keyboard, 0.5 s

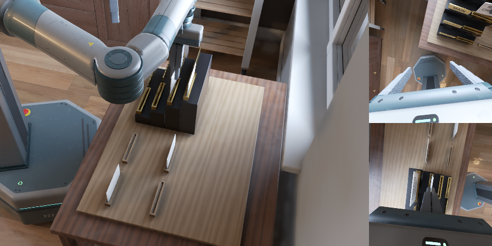R 14 853 921, -5 98 -17, -97 -1 23, 1. L -192 772 1144, 0 100 0, 19 0 -98, 128. Camera 1047, 4 76 65, 100 -5 0

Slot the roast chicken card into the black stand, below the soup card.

R> a1 f11 s1 x1
